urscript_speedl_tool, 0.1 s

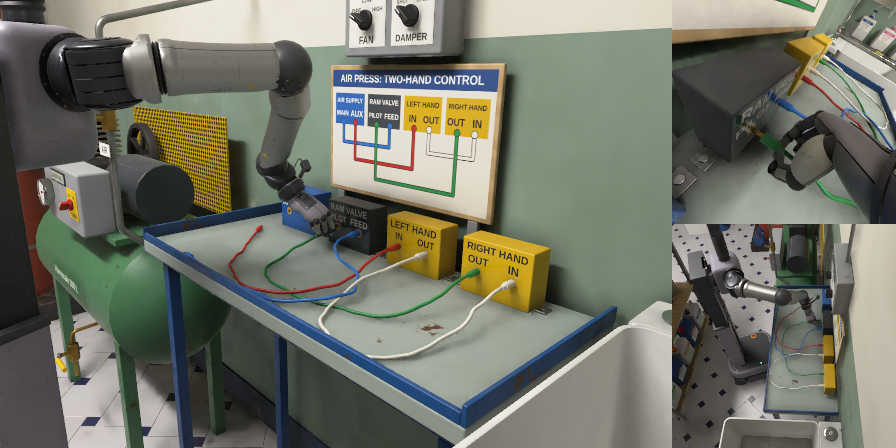R -23 354 1140, 23 91 33, 69 9 -72, 0, tips 14 29 91, 16 45 92, 6 37 53, -8 36 47. Base. Camera 386, 0 27 96, 100 -1 0

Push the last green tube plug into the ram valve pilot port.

speedl(in_tool([0.010, 0.000, -0.002, 0.01, 0.02, 0.02]), a=5)
rq_move(255)
set_thumb([0.000, 0.000, 0.000])
set_index([0.000, 0.000, 0.000])
set_middle([0.000, 0.000, 0.000])
set_ring([0.000, 0.000, 0.000])
set_base([0.000, 0.000, 0.00])
